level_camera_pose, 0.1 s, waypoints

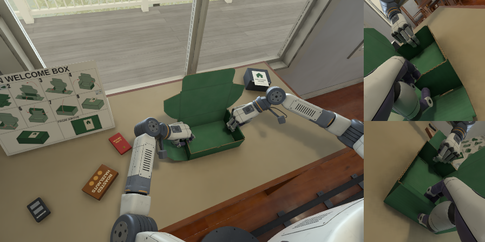R 302 726 508, -16 99 1, -93 -14 -33, 5, tips 12 36 124, 23 56 124, 6 56 123, -10 44 56, -22 42 51. L 81 738 427, 27 96 11, -90 29 -33, 0, tips 19 -37 106, 19 -51 108, 6 -45 63, -11 -43 56, -22 -42 51. Base. Camera 775, 7 80 59, 100 -9 0
R576681377484599501407486467005t500500500i500500500m500500500r500500500l500500500 L520685357527596511410529467000t500500500i500500500m500500500r500500500l500500500 B500500500

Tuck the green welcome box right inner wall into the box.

R576683377485599500407486467000t503511496i500498499m500498499r500499500l501499501 L520685357527596510410529467000t502478484i505520483m500500501l501501501
